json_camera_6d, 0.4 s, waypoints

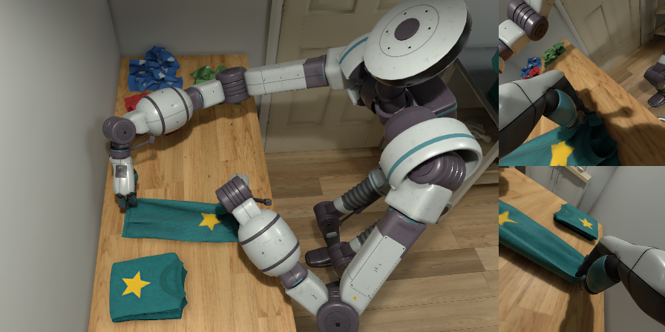R -396 116 1357, -5 61 79, 0 79 -61, 0, tips 21 47 154, 30 64 155, 5 60 154. L -34 125 1375, -5 61 79, 1 79 -61, 0, tips 18 -45 153, 31 -60 154, 4 -62 154. Base. Camera 2019, 5 -61 -79
{"right": {"position": [-0.396, 0.116, 1.357], "rotation": [0.999, 0.027, 0.040, 0.004, 0.790, -0.613], "gripper": 0.000, "thumb": [0.021, 0.047, 0.154], "index": [0.030, 0.064, 0.155], "middle": [0.005, 0.060, 0.154]}, "left": {"position": [-0.034, 0.125, 1.375], "rotation": [0.999, 0.026, 0.047, 0.008, 0.789, -0.614], "gripper": 0.000, "thumb": [0.018, -0.045, 0.153], "index": [0.031, -0.060, 0.154], "middle": [0.004, -0.062, 0.154]}, "base": [0.000, 0.000, 0.000]}

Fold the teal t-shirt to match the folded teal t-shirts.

{"right": {"position": [-0.397, 0.107, 1.385], "rotation": [0.999, 0.027, 0.040, 0.003, 0.790, -0.613], "gripper": 0.000, "thumb": [0.026, 0.084, 0.137], "index": [0.028, 0.039, 0.143], "middle": [0.007, 0.051, 0.149]}, "left": {"position": [-0.035, 0.118, 1.402], "rotation": [0.998, 0.027, 0.050, 0.009, 0.790, -0.613], "gripper": 0.000, "thumb": [0.026, -0.083, 0.137], "index": [0.028, -0.037, 0.143], "middle": [0.006, -0.051, 0.148]}, "base": [0.000, 0.000, 0.000]}
